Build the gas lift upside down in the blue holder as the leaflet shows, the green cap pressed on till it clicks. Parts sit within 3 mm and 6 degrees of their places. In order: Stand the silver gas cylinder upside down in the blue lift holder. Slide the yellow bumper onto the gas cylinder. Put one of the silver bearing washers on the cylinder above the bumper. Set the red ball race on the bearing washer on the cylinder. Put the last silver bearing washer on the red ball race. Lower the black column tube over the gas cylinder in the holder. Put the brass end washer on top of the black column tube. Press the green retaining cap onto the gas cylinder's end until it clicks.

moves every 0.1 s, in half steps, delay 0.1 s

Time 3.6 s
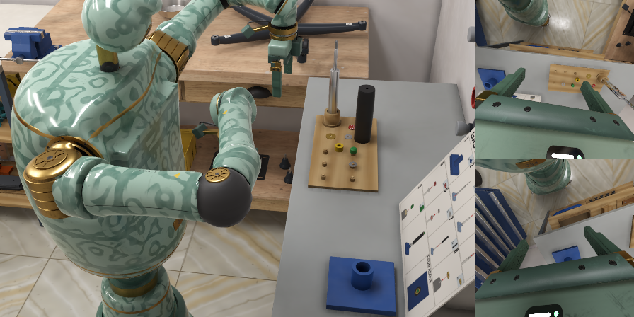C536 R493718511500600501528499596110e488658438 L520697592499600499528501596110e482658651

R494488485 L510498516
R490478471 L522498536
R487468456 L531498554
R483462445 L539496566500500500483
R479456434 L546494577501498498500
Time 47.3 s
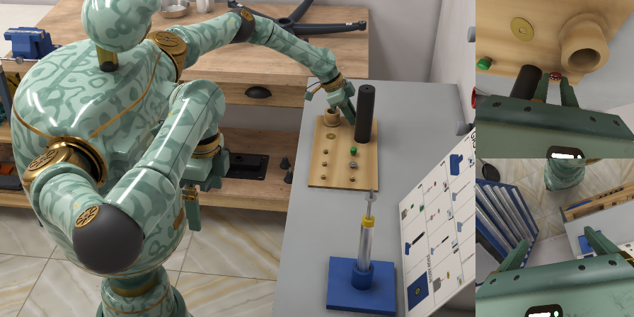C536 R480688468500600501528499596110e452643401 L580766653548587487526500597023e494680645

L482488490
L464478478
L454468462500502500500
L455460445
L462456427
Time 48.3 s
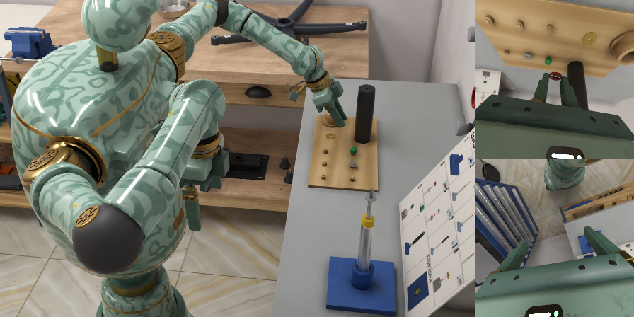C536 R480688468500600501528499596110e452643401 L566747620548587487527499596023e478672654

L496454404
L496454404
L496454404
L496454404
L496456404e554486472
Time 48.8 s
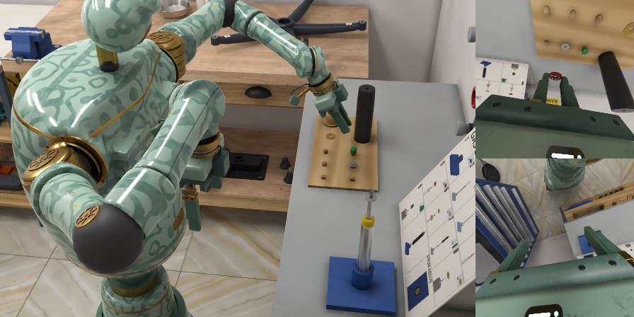C536 R480688468500600501528499596110e452643401 L564734593548587487527500596023e487671650

L496456404
L498454402
L496456404499498502500
L498456402
L498456402498500499500
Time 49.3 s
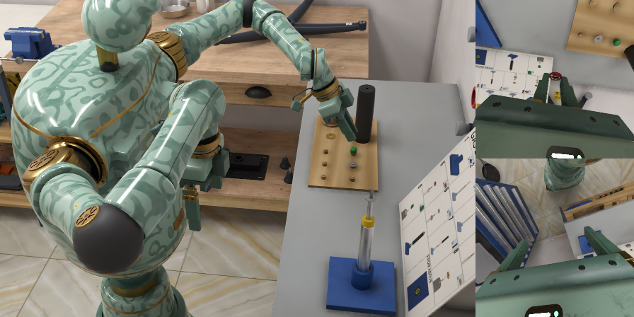C536 R480688468500600501528499596110e452643401 L563724570547587487526500597023e500667641

L498456402
L496456404e556462429
L496456404
L496456404
L496456404
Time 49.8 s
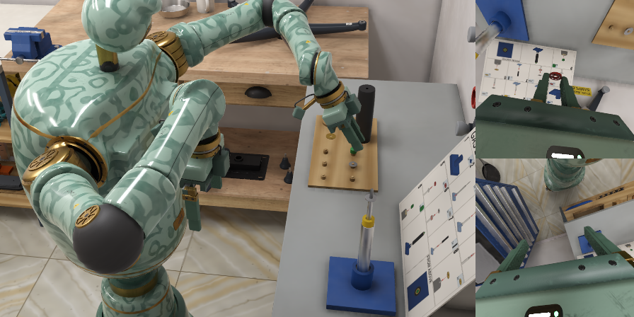C536 R480688468500600501528499596110e452643401 L562711540548587487526500597023e518657617

L496454404
L498456402
L498458402
L496464401498500499500
L495470402
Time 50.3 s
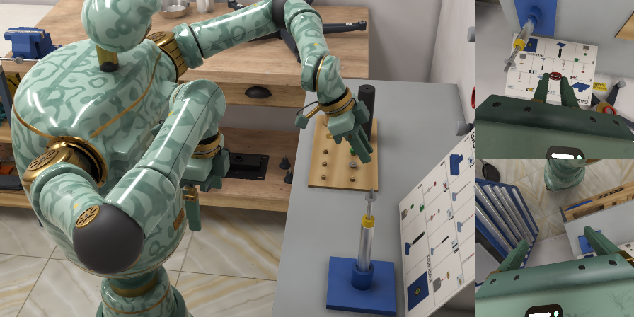C536 R480688468500600501528499596110e452643401 L562700516548587487526500597023e524649597

L497482412
L498492423
L499500442
L499504457
L499502479
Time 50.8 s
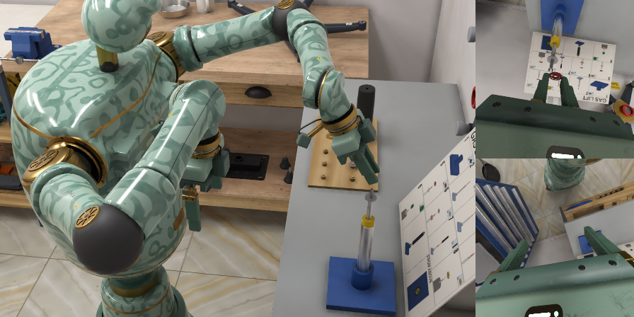C536 R480688468500600501528499596110e452643401 L561698495548587487526500597023e525646575

L499500494
hold
hold
hold
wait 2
L500498503
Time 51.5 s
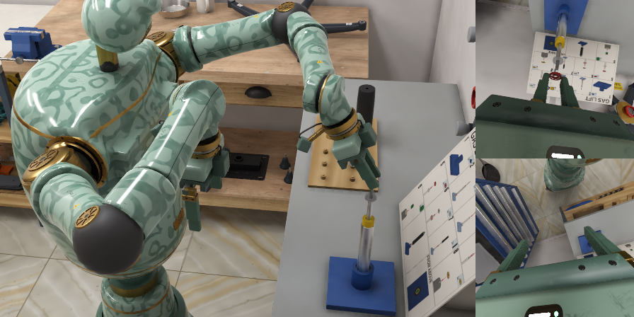C536 R480688468500600501528499596110e452643401 L561698493548587487526501597023e524647572

hold
hold
hold
L499508502
L499516502
L500516500
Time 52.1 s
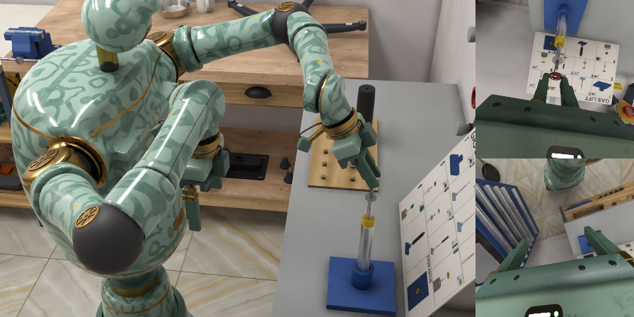C536 R480688468500600501528499596110e452643401 L561699494548587487526501597023e525647573

L500512500
L500510500
L499510502
L497510500
L497512500
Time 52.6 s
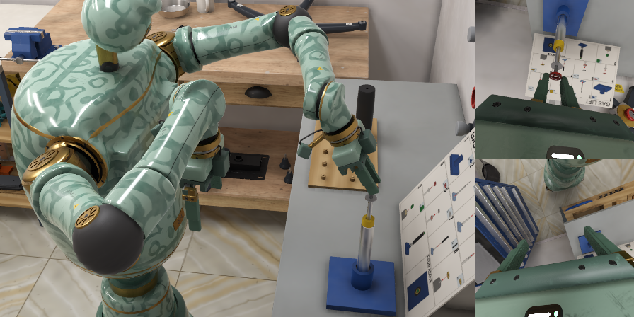C536 R480688468500600501528499596110e452643401 L561703494548587487526500597023e525650572

L500514500
L500514500
L499514502
L499512502
L500508500
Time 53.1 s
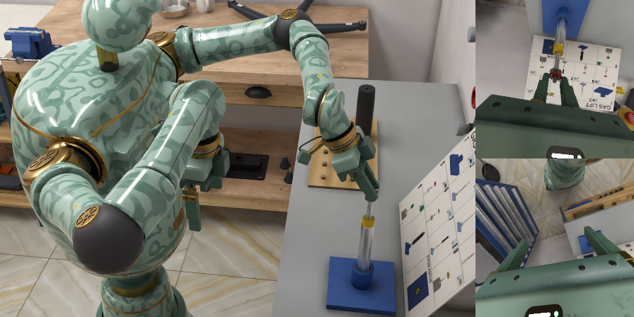C536 R480688468500600501528499596110e452643401 L561707494548587487526500597023e526652572

L500502500
hold
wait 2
L499498502500500500513
hold
hold
